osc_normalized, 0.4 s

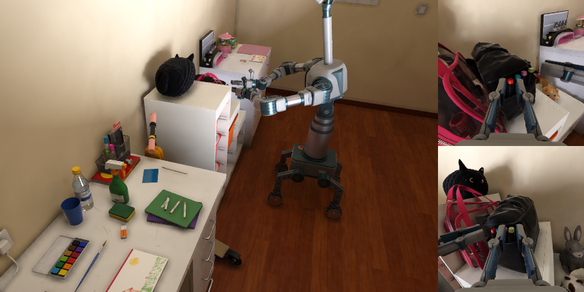R 672 -56 104, 90 43 10, 44 -87 -22, 20. L 673 48 102, 87 -48 -12, -49 -85 -20, 19. Base. Camera 210 2045 1053, 21 -79 -58, -96 -28 4

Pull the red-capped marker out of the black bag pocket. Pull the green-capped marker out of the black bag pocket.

[-0.002, 0.028, -0.110, 0.000, 0.000, 0.000, 0.59, -0.002, 0.028, -0.104, 0.000, 0.000, 0.000, 0.60, 0.000, 0.000, 0.000]
